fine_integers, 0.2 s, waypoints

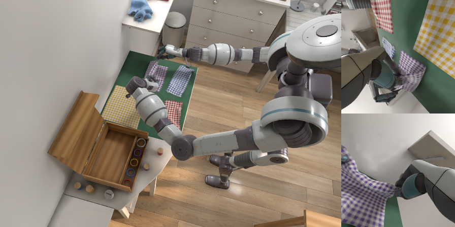R 738 -357 90, 66 3 -75, 75 2 66, 0, tips 20 52 154, 30 67 156, 5 61 154. L 741 -154 86, 34 -84 -43, 89 14 43, 0, tips 18 -47 154, 30 -59 154, 5 -62 155. Base. Camera 440 741 1328, 7 -49 -87, -95 -29 9
73764,-35730,9043,17765,18385,7078,0,1969,5243,15390,3015,6682,15582,544,6139,15433,74086,-15437,8644,15210,13569,-4352,0,1762,-4680,15352,2976,-5941,15383,512,-6189,15491,0,0,0

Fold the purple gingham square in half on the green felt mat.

72755,-35643,8219,17899,18512,6937,0,2198,6381,15040,2946,5834,15293,580,5941,15310,73508,-15454,8242,15493,13207,-4027,0,2190,-5862,15016,2896,-5432,15229,570,-5780,15303,-6,8,0
